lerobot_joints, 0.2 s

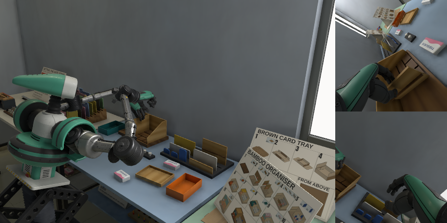R joints -37 95 94 135 69 -74 53, 497 -262 1097, 49 0 -87, 87 0 49, 20, tips 15 30 125, 24 64 126, 6 65 125, -10 40 66, -22 39 59. L joints 104 17 -72 41 110 -70 -80, 730 65 888, 31 -8 -95, 5 100 -7, 19, tips 15 -30 125, 23 -63 126, 7 -64 125, -10 -41 65, -22 -39 60. Torso joints 130. Base. Camera -561 -1324 1605, 71 62 -33, 67 -75 1
{"right_j1.pos": -37.4, "right_j2.pos": 94.9, "right_j3.pos": 93.7, "right_j4.pos": 135.4, "right_j5.pos": 68.8, "right_j6.pos": -73.7, "right_j7.pos": 53.4, "right_grip.pos": 21, "right_thumb_x.pos": 14.6, "right_thumb_y.pos": 29.6, "right_thumb_z.pos": 124.7, "right_index_x.pos": 23.9, "right_index_y.pos": 64.3, "right_index_z.pos": 125.7, "right_middle_x.pos": 6.4, "right_middle_y.pos": 64.7, "right_middle_z.pos": 125.2, "right_ring_x.pos": -10.1, "right_ring_y.pos": 40.0, "right_ring_z.pos": 65.8, "right_little_x.pos": -21.8, "right_little_y.pos": 38.8, "right_little_z.pos": 59.4, "left_j1.pos": 103.6, "left_j2.pos": 17.4, "left_j3.pos": -72.5, "left_j4.pos": 41.1, "left_j5.pos": 110.2, "left_j6.pos": -70.5, "left_j7.pos": -79.9, "left_grip.pos": 20, "left_thumb_x.pos": 15.0, "left_thumb_y.pos": -29.8, "left_thumb_z.pos": 124.7, "left_index_x.pos": 23.3, "left_index_y.pos": -63.4, "left_index_z.pos": 125.5, "left_middle_x.pos": 6.5, "left_middle_y.pos": -63.8, "left_middle_z.pos": 125.4, "left_ring_x.pos": -9.6, "left_ring_y.pos": -40.7, "left_ring_z.pos": 65.5, "left_little_x.pos": -21.7, "left_little_y.pos": -38.9, "left_little_z.pos": 59.8, "t1.pos": 130.0, "forward.pos": 0.0, "left.pos": 0.0, "turn_left.pos": 0.0}

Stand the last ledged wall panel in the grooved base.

{"right_j1.pos": -37.6, "right_j2.pos": 95.0, "right_j3.pos": 93.4, "right_j4.pos": 134.9, "right_j5.pos": 68.5, "right_j6.pos": -73.6, "right_j7.pos": 52.8, "right_grip.pos": 20, "right_thumb_x.pos": 14.6, "right_thumb_y.pos": 29.6, "right_thumb_z.pos": 124.7, "right_index_x.pos": 23.9, "right_index_y.pos": 64.3, "right_index_z.pos": 125.8, "right_middle_x.pos": 6.4, "right_middle_y.pos": 64.4, "right_middle_z.pos": 125.9, "right_ring_x.pos": -10.2, "right_ring_y.pos": 40.0, "right_ring_z.pos": 65.8, "right_little_x.pos": -21.3, "right_little_y.pos": 39.3, "right_little_z.pos": 59.1, "left_j1.pos": 103.7, "left_j2.pos": 17.2, "left_j3.pos": -72.4, "left_j4.pos": 40.9, "left_j5.pos": 110.2, "left_j6.pos": -70.6, "left_j7.pos": -79.9, "left_grip.pos": 20, "left_thumb_x.pos": 15.2, "left_thumb_y.pos": -29.9, "left_thumb_z.pos": 124.7, "left_index_x.pos": 23.3, "left_index_y.pos": -63.7, "left_index_z.pos": 124.9, "left_middle_x.pos": 6.5, "left_middle_y.pos": -64.2, "left_middle_z.pos": 125.4, "left_ring_x.pos": -9.6, "left_ring_y.pos": -40.8, "left_ring_z.pos": 65.5, "left_little_x.pos": -21.6, "left_little_y.pos": -38.8, "left_little_z.pos": 59.7, "t1.pos": 130.0, "forward.pos": 0.0, "left.pos": 0.1, "turn_left.pos": 0.0}
